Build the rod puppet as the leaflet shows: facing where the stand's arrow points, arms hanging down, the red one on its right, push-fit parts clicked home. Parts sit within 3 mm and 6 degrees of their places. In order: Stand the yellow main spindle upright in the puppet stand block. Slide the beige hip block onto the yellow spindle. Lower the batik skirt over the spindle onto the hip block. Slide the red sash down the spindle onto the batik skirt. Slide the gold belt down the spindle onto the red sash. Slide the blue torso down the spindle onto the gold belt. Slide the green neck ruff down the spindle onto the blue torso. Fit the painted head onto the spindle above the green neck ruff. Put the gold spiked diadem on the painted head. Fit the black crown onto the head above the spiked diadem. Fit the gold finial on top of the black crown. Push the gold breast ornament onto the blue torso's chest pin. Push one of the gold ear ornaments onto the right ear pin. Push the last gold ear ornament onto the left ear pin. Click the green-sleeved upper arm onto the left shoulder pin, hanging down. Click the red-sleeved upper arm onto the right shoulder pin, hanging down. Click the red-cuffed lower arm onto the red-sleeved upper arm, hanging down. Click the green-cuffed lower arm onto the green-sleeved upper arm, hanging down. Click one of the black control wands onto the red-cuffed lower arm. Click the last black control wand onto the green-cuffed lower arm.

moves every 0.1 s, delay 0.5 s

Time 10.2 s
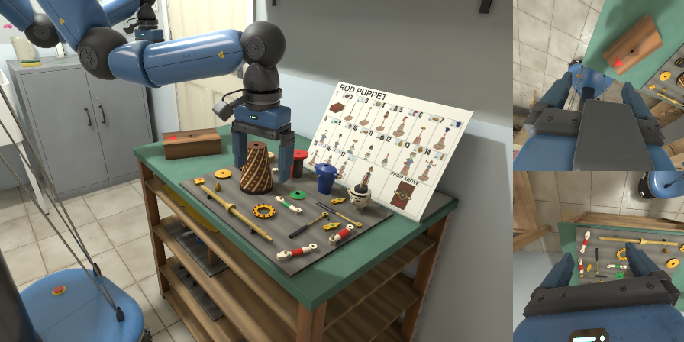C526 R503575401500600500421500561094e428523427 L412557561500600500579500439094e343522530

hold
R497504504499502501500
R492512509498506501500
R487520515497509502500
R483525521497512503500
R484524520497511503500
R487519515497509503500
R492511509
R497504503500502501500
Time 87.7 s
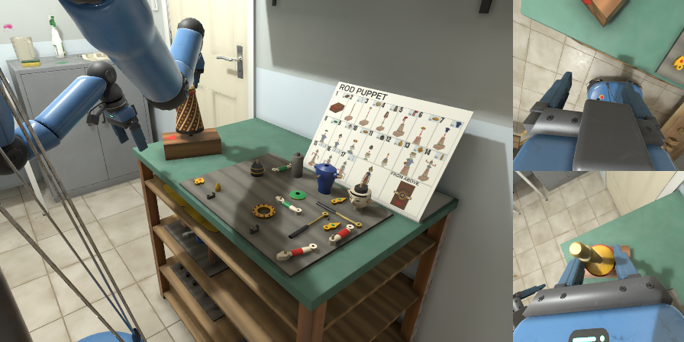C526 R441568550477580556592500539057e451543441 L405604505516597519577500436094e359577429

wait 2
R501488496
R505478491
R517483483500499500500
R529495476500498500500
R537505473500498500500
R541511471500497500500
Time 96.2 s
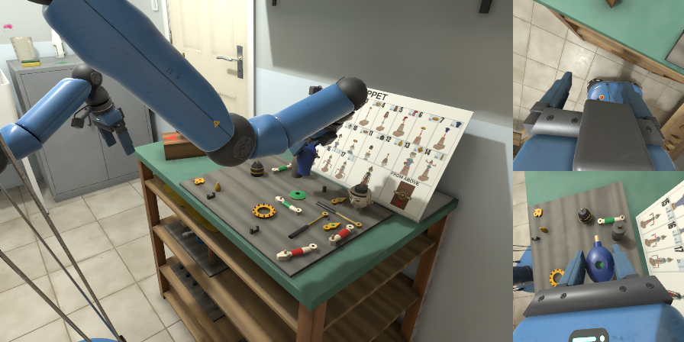C526 R532594472463579549581501559050e487556397 L397604499516597519577500436094e350577423

R482483511500502500500
R471475516500503500500
R466471521500504500500
R465470523500504500500
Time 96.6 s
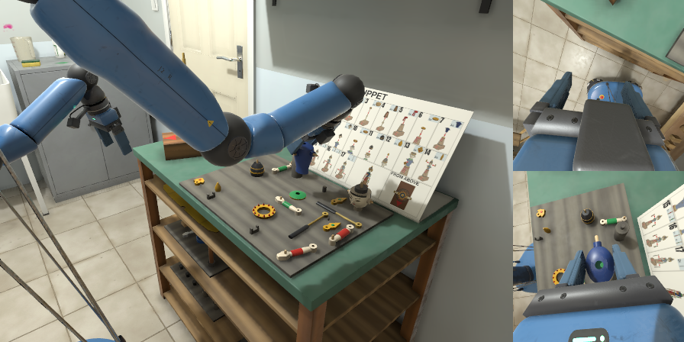C526 R530592471464579550581500559050e487556396 L395604498516597519577500436094e349577423

R465469524500504500500
R465469524500504501500
R464469523501504501500
R464468523501504500500
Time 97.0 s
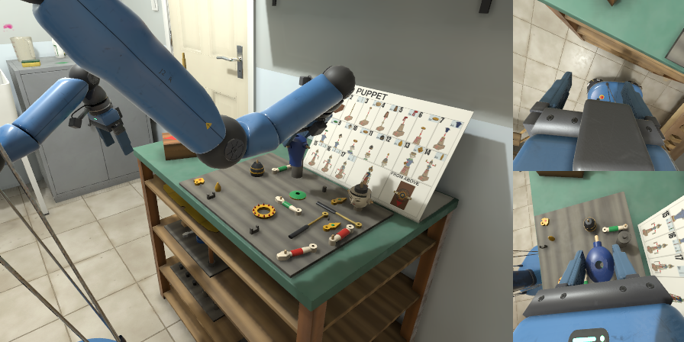C526 R524586475465579551583500556050e483558398 L396604498516597519577500436094e349577423

R464468523500504500500
R464469523500504500500
R465469524500504500500
R465469523500504501500
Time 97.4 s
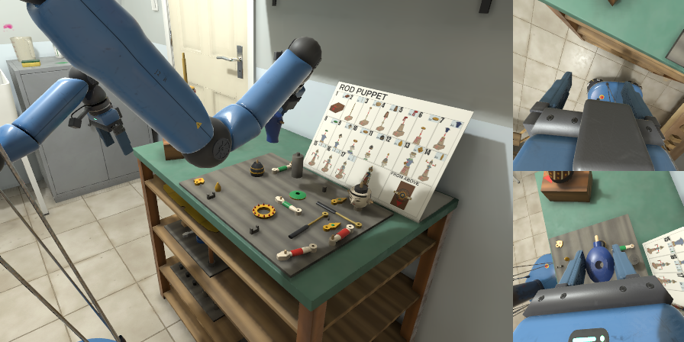C526 R508573486469579552586500550050e476559402 L396604498516597519577500436094e349577423

R465468523501504501500
R464468523501504500500
R464469523500504500500
R464469523500504500500
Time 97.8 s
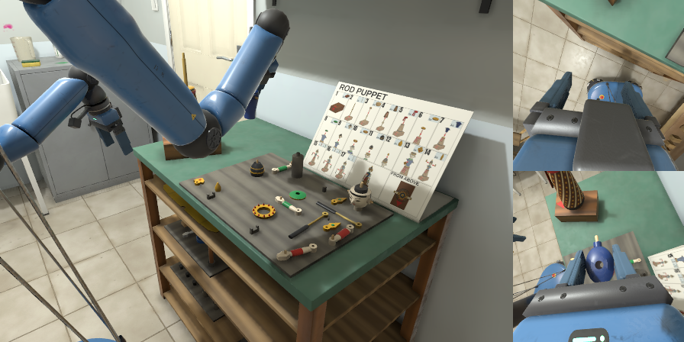C526 R492559496473579555590500544050e471557410 L396604498516597519577500436094e349577423

R465469523500504500500
R465468523500505500500
R465469523501505500500
R469473521501504500500
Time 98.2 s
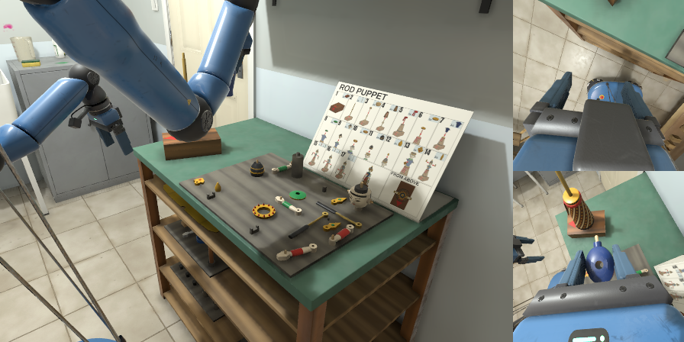C526 R477545507476579557592500539050e465552420 L396604498516597519577500436094e349577423

R474478519500503500500
R481485517500502500500
R487492515
R493497510
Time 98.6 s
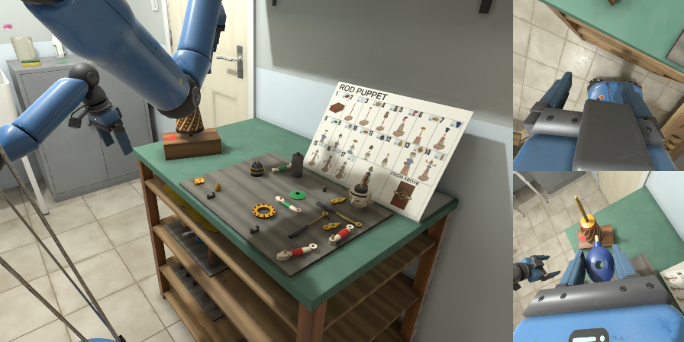C526 R461531518480579558595501532050e458543431 L396604498516597519577500436094e349577423

R498500504
hold
hold
hold
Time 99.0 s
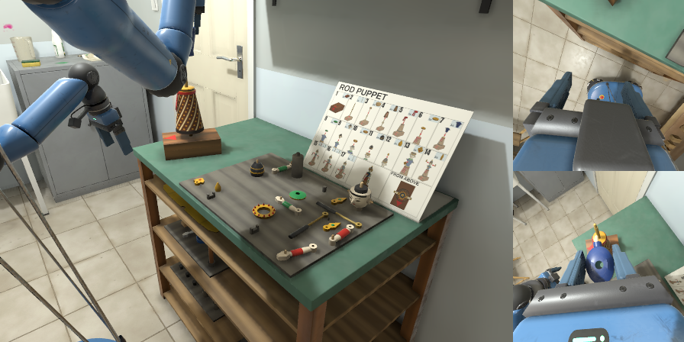C526 R449522527483579559596500527050e451535439 L396604498516597519577500436094e349577423

R500500500
hold
hold
hold
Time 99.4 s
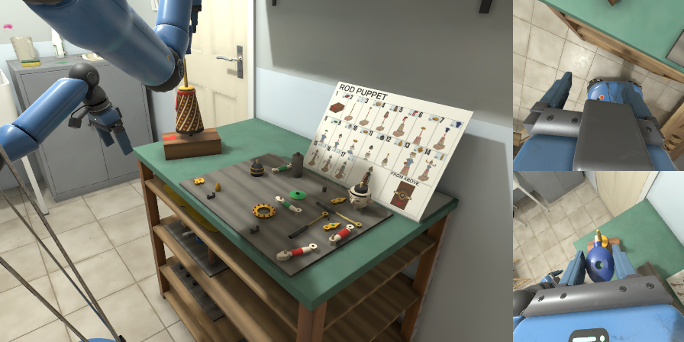C526 R447521529483579559596500527050e450533440 L396604498516597519577500436094e349577423

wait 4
R500499499
hold
hold
R497500510
R493500523
R490500531
R489501534
R489501534
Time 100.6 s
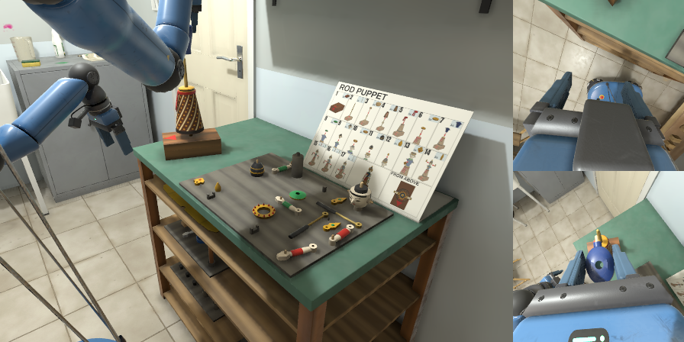C526 R447521529483579559596500527050e450533440 L396604498516597519577500436094e349577423

R490500531
R493501522
R497503512
R499504504
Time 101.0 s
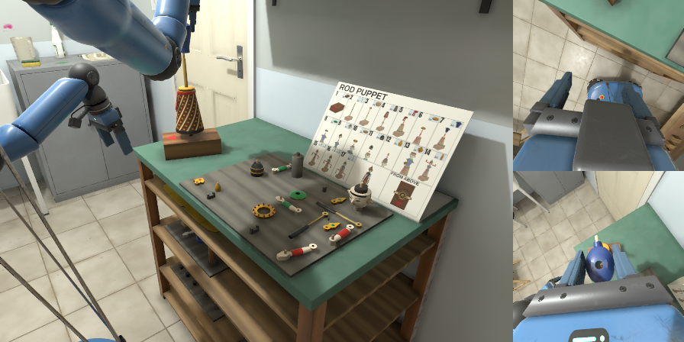C526 R444522540483579559596501528050e448528443 L396604498516597519577500436094e349577423

R499505501
R500506500
R500507500
R500508500
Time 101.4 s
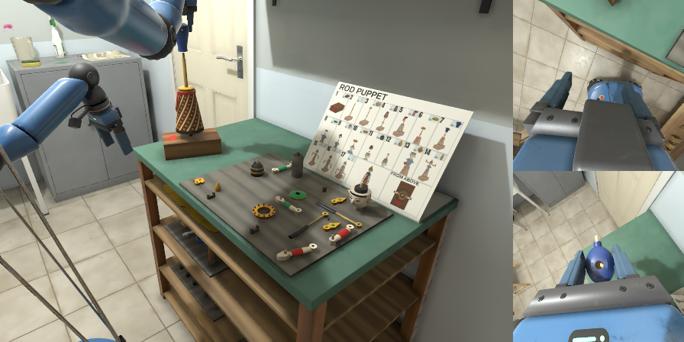C526 R441523551483579559596500527050e446517448 L396604498516597519577500436094e349577423

R500509499
R500509499
R500508499
R500505499
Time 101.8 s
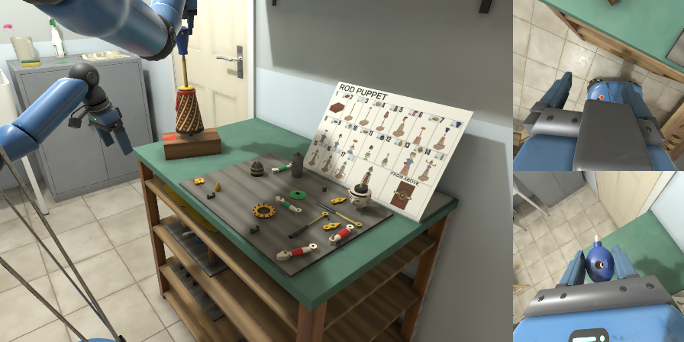C526 R441525552483579559596500527050e445518448 L396604498516597519577500436094e349577423

hold
hold
R499510500
R499521500
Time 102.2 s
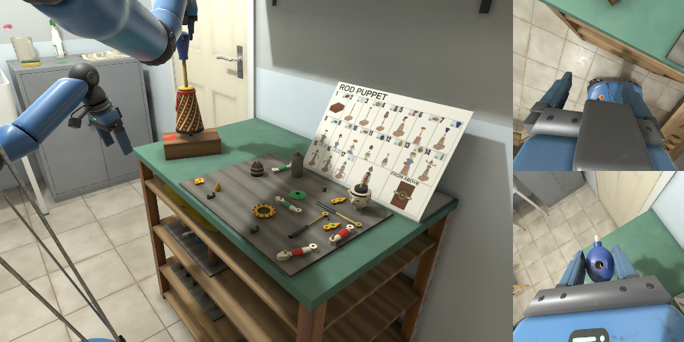C526 R441530552483579559596500527050e445520447 L396604498516597519577500436094e349577423

R500529499
R500531499
R500528499
R500522499
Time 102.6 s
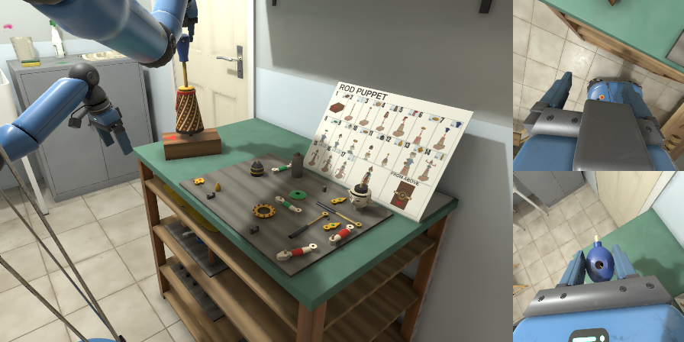C526 R441531552483579559596500527050e445521447 L396604498516597519577500436094e349577423

R500515499
R500510499
R500509499
R500509499
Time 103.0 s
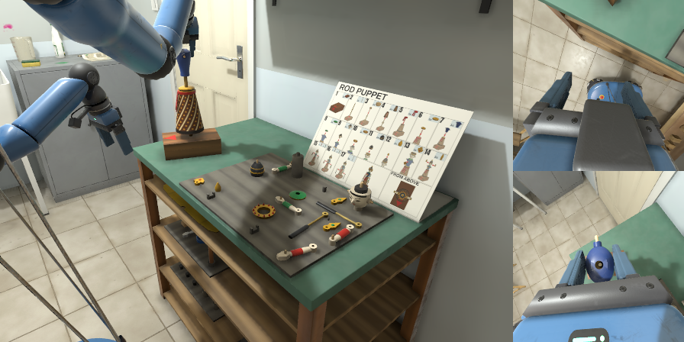C526 R441544552483579559596500527050e445527444 L396604498516597519577500436094e349577423

hold
hold
R500501500499500500514
hold
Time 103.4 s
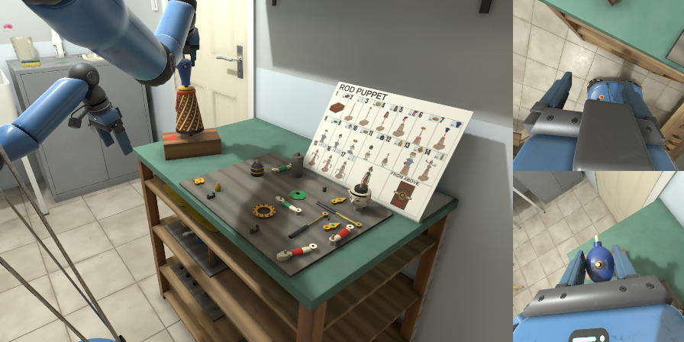C526 R441551552483579559596500527050e445530442 L396604498516597519577500436094e349577423

R500500499500500500500
hold
hold
hold
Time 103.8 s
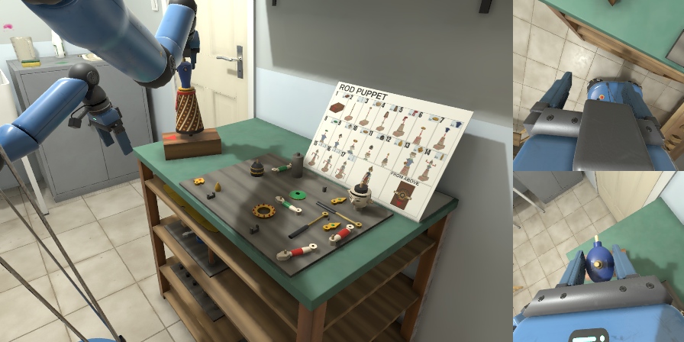C526 R441552552483579559596500527050e445531442 L396604498516597519577500436094e349577423

hold
hold
hold
hold
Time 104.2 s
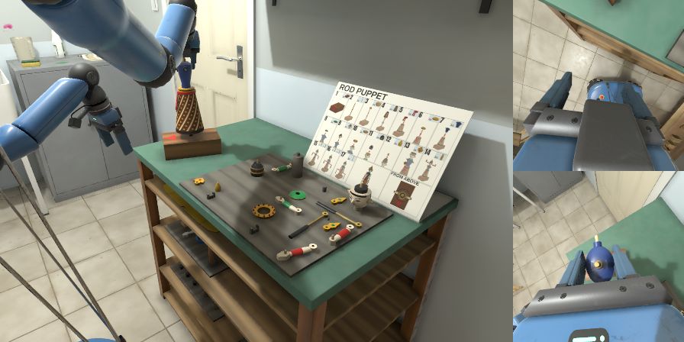C526 R441552552483579559596500527057e445531442 L396604498516597519577500436094e349577423

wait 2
R500490497
R502482493
R506479486501499500500
R510482478503498501500
R516492470504498501500
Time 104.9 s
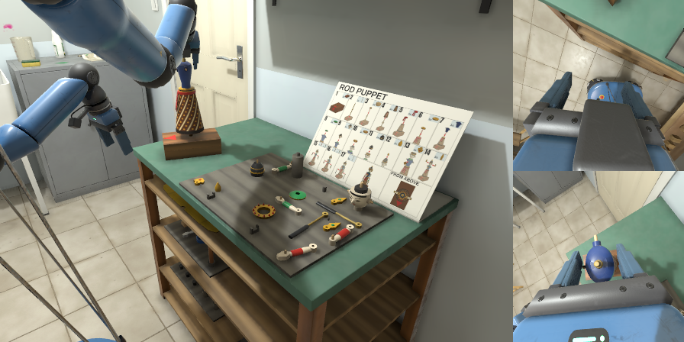C526 R441552552483579559596500527064e445531442 L396604498516597519577500436094e349577423

R519502465504498501500
R518512465
R515518469501500501500
R511518477
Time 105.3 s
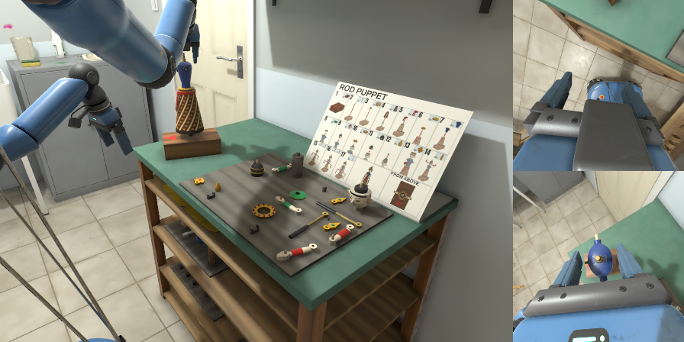C526 R442546549483578559596500528064e446532441 L396604498516597519577500436094e349577423

R507514485499501500500
R504508493
hold
hold
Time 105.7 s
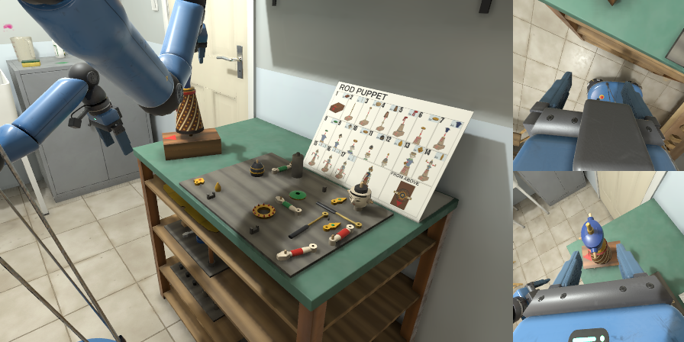C526 R449546535480575563595500530064e450545431 L396604498516597519577500436094e349577423

hold
B502498500
B508491500
B516482500
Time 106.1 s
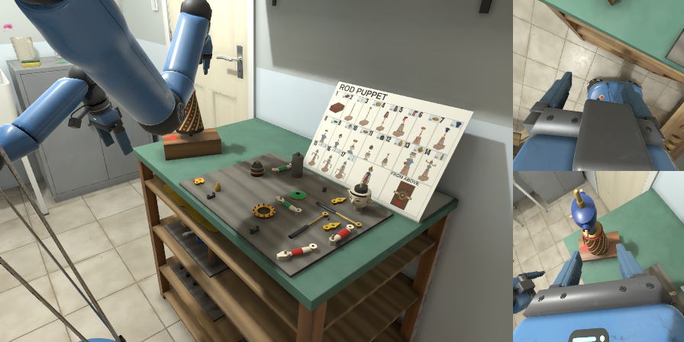C526 R452552527481575563596500529064e451552425 L396604498516597519577500436094e349577423

R504501500 B523476500
B528472499
B528472499
B523476500
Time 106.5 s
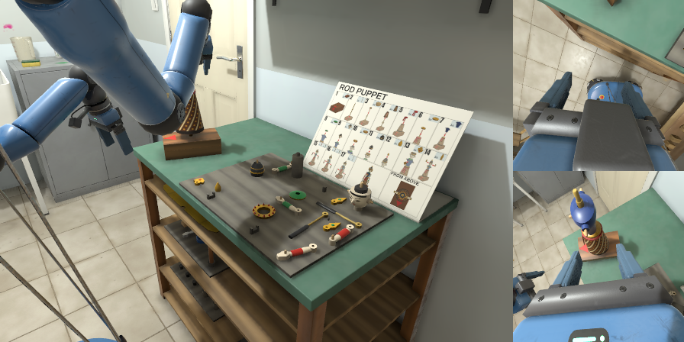C526 R453552528481575563596500529064e451552425 L396604498516597519577500436094e350577423

B516483500
B507492500
hold
hold
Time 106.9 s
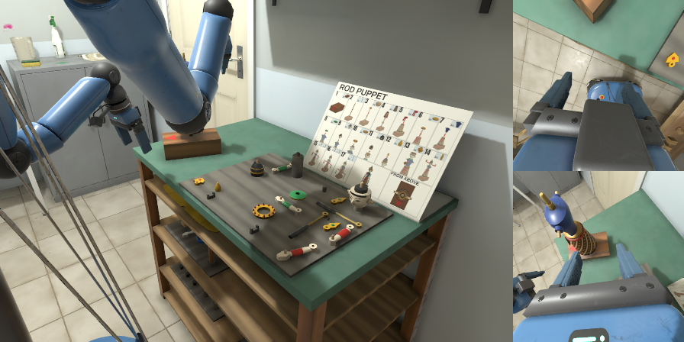C526 R469552530481575563596500529064e465552427 L412604501516597519577500436094e363577425

hold
hold
hold
hold
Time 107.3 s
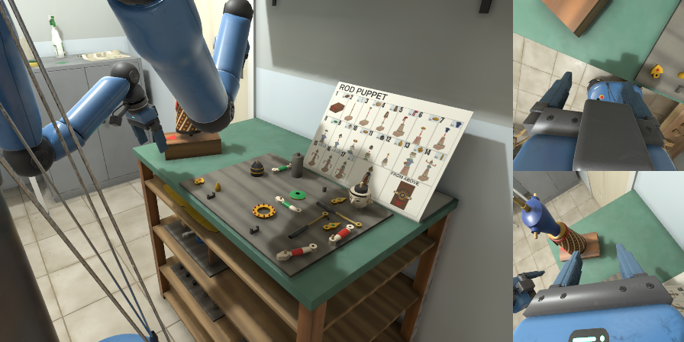C526 R478552531480575563596501529064e476552429 L421604502516597519577500436094e374577427

hold
hold
hold
R506506492
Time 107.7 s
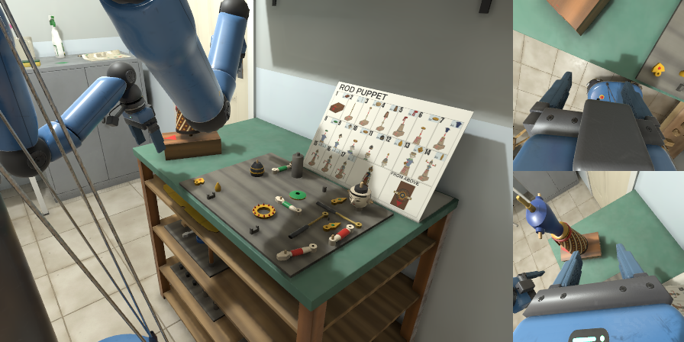C526 R477552531481575563596500529064e475552429 L420604502516597519577500436094e373577427

R514514484499501500500
R521521475
R524525469499501499504
R525528467498502499500
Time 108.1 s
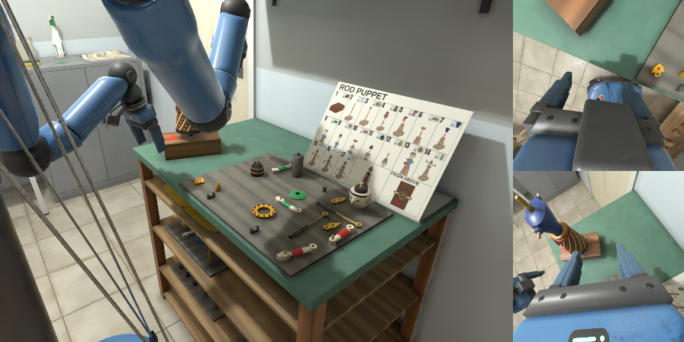C526 R477552531481575563596500529064e475552429 L420604502516597519577500436094e373577427

R526529466498502500500
R526529466498502500500
R527529467
R527528467498501499500
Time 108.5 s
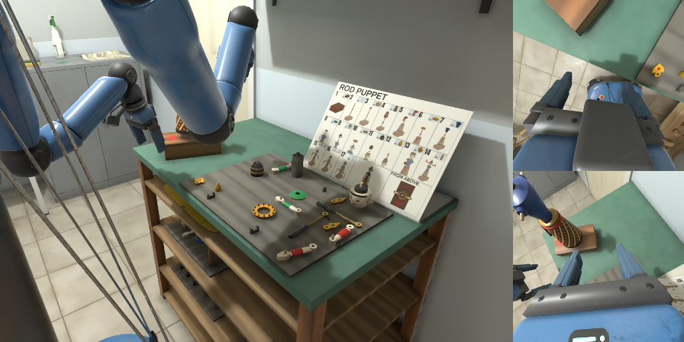C526 R484559523482576563596500528064e477557423 L420604502516597519577500436094e373577427

R527528466498502499500
R526528466498502499500
R526529467
R526529467498502500500
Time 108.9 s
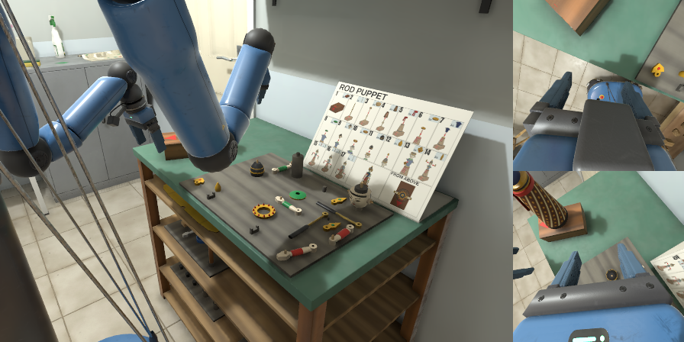C526 R495572508484577561597500525068e479565409 L420604502516597519577500436094e373577427

R526529466498502500500
R526528466498502499500
R526528467
R526529467498501499500
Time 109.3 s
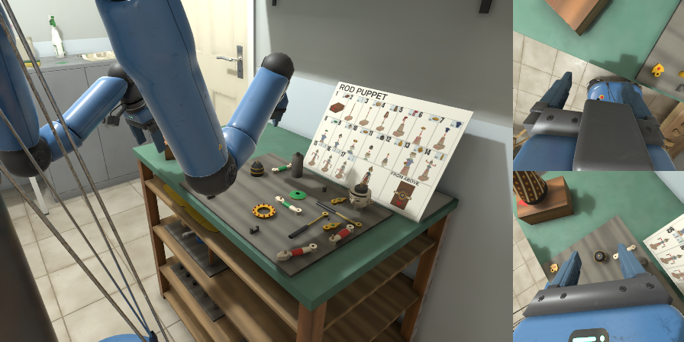C526 R507585492486579560597500523068e479571396 L420604502516597519577500436094e373577427

R525529468498502499500
R521527474
R516524481499501500500
R510522489498501500500
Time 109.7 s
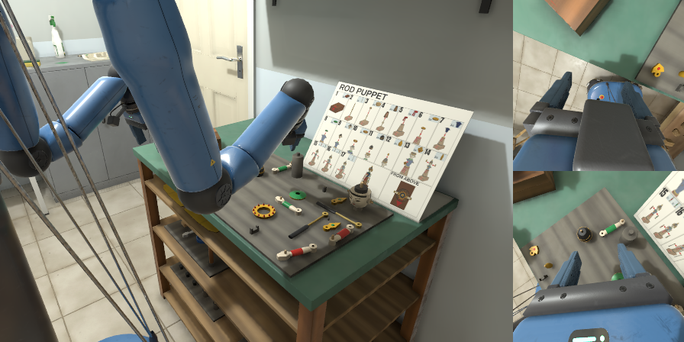C526 R518597477488580558598500520068e477574385 L420604502516597519577500436094e373577427

R506519496
R502511499
R500503500
hold
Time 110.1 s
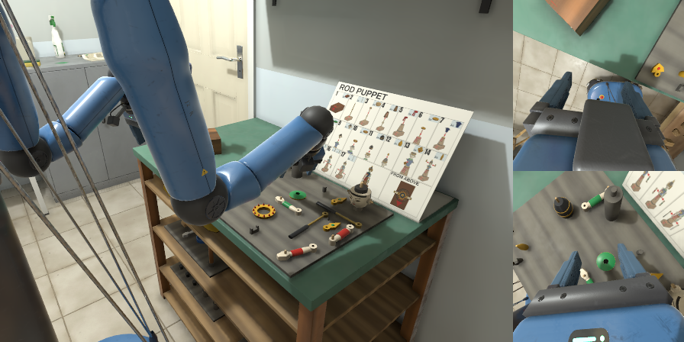C526 R528610465489581557598500519068e476575379 L420604502516597519577500436094e373577427

hold
hold
hold
hold
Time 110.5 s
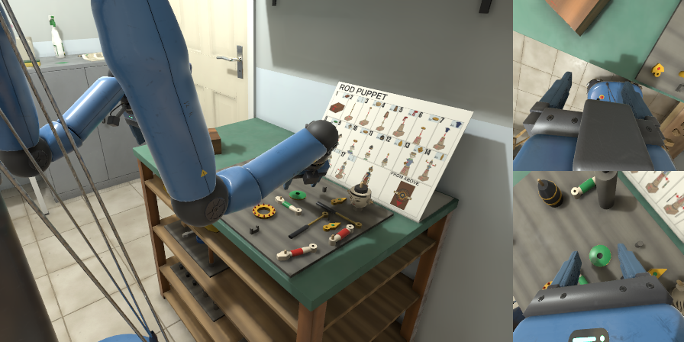C526 R531616463490582556598500518068e476575378 L420604502516597519577500436094e373577427

hold
hold
R501500500
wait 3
R500506503
R500511505501500500500
R499511504
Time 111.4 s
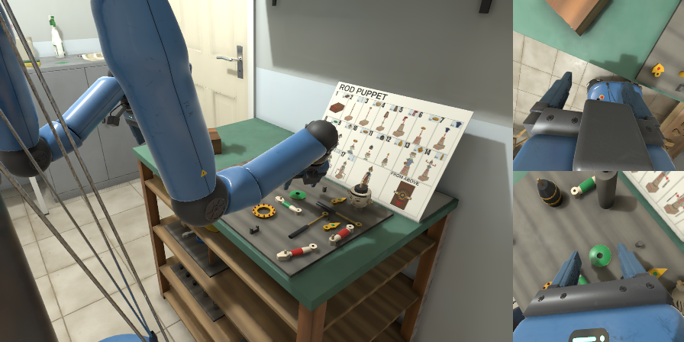C526 R531616463490582556598500518068e476575378 L420604502516597519577500436094e373577427

R499510503
R499509503
R500507502
R500504501
hold
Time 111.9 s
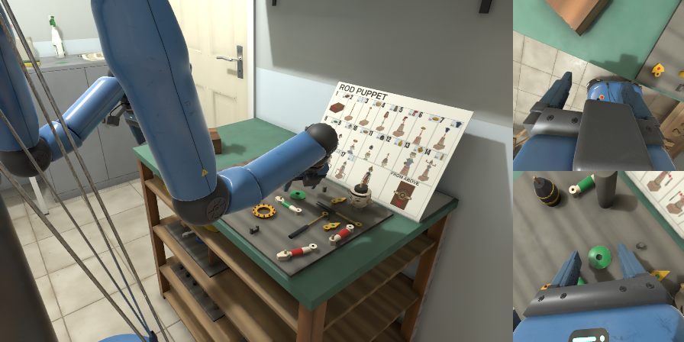C526 R531619464490582556598500518068e477575379 L420604502516597519577500436094e373577427

hold
R500499500500500500460
R500499500500500500460
R500500500500500500460
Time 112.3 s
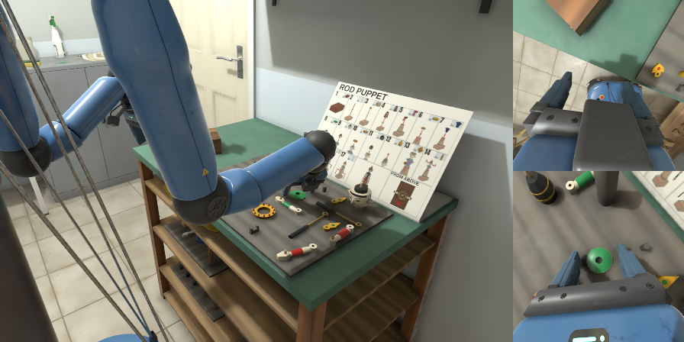C526 R531623465490582557598500518068e477575379 L420604502516597519577500436094e373577427

R500500500500500500460
R500500500500500500460
R500499500500500500490
R500499500500500500490
R500500500500500500490
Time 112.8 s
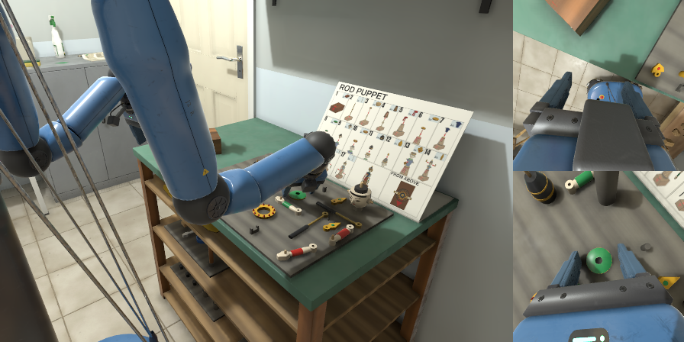C526 R531623465490582557598500518065e477575379 L420604502516597519577500436094e373577427

hold
hold
hold
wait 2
R500488500
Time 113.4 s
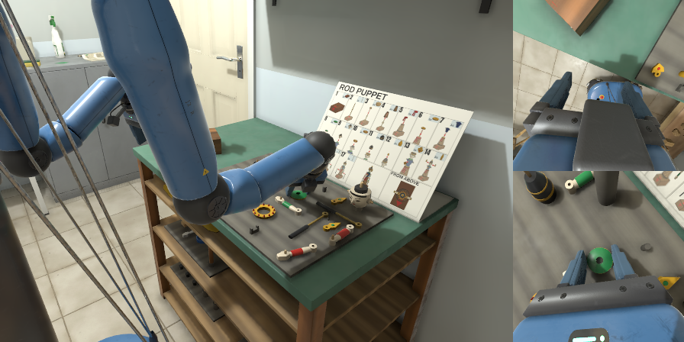C526 R531624465490582557598500518047e477575379 L420604502516597519577500436094e373577427

R498476501
R491472508500498500500
R482471516500497500500
R475469523500496500500
R470468527500495500500
R468469528500495500500
R467468528500495500500
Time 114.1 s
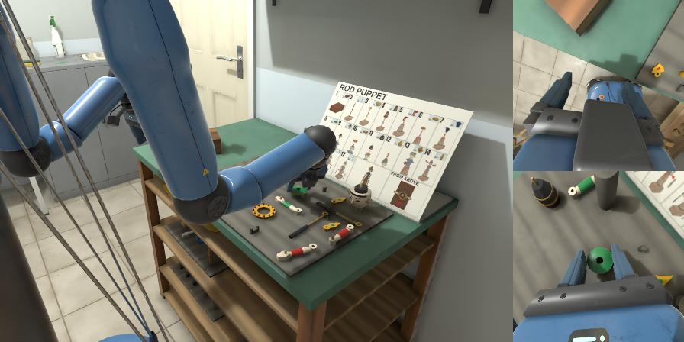C526 R530618466490582557598500518047e477575379 L420604502516597519577500436094e373577427

R467468528500495501500
R468468528500495501500
R468468528501495500500
R468469528500495500500
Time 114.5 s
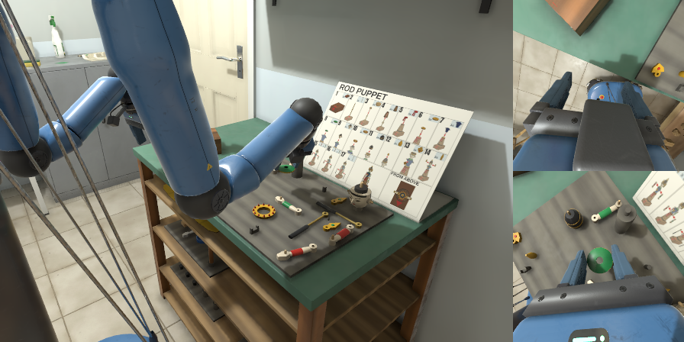C526 R520605475487582556597499523047e477575383 L420604502516597519577500436094e373577427

R468469528500495501500
R468468528500496501500
R468468528500496500500
R468468528500495500500
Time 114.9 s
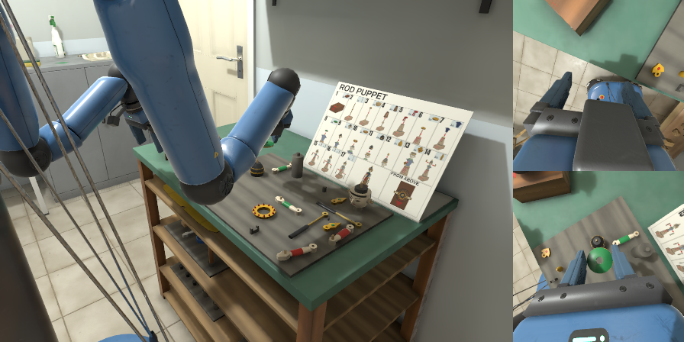C526 R506591488483582554595500530047e478572392 L420604502516597519577500436094e373577427

R468468528501495500500
R468468528501495500500
R468468528500495500500
R468468528500495500500
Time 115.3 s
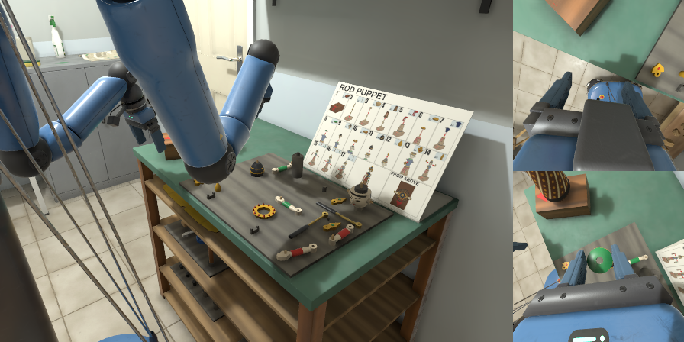C526 R492577500479582553593500537047e478568404 L420604502516597519577500436094e373577427

R468468528500495501500
R468468528500495501500
R468468528501496500500
R468469527501496500500
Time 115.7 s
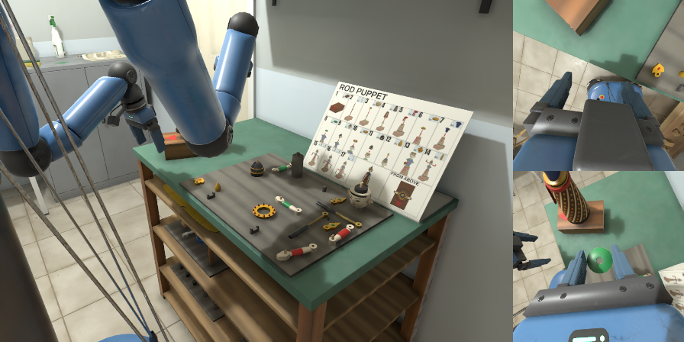C526 R477563513475582552590499544047e476560419 L420604502516597519577500436094e373577427

R472473524500496500500
R476477521500497500500
R481485518501498500500
R486492516
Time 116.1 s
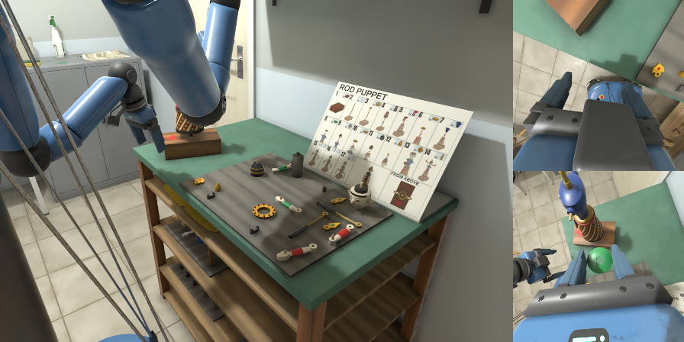C526 R463549526471582549586500551047e472548433 L420604502516597519577500436094e373577427

R492497510
R497500503
R500501500
hold
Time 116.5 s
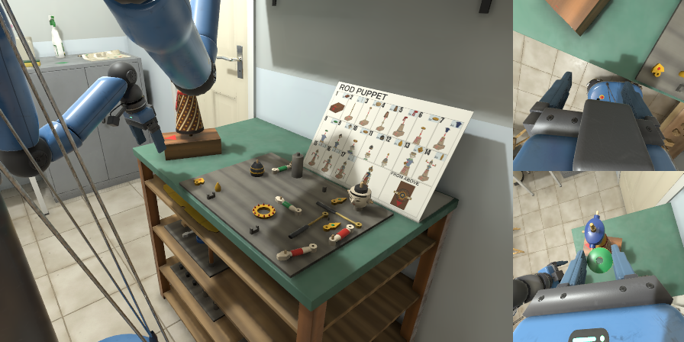C526 R450537537468582547583500556047e466534444 L420604502516597519577500436094e373577427

R500500500500499500500
hold
hold
hold
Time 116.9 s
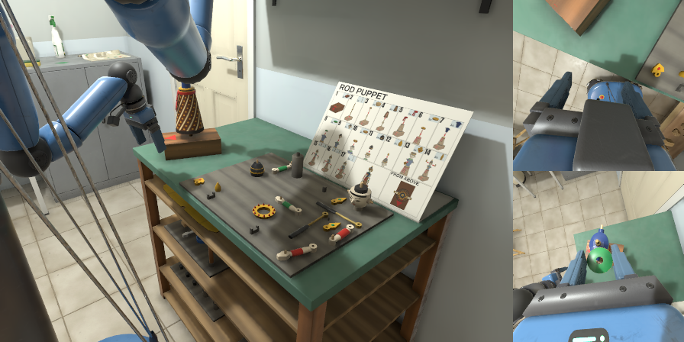C526 R446535542468582548583500556047e464530446 L420604502516597519577500436094e373577427

hold
hold
hold
R493500509
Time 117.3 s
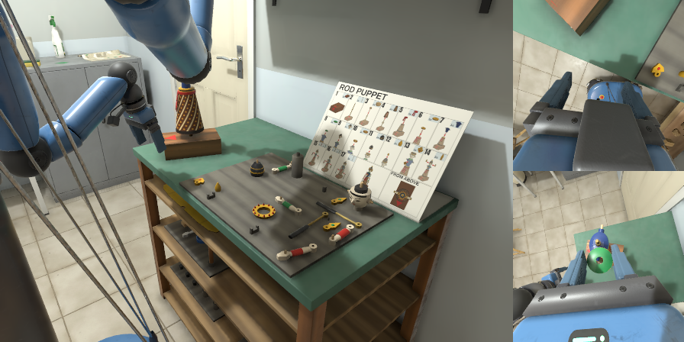C526 R446536542467582547582500557047e464530446 L420604502516597519577500436094e373577427

R487501517
R486502518
R489503515
R494504509
R498505502
R500505500
R500506499
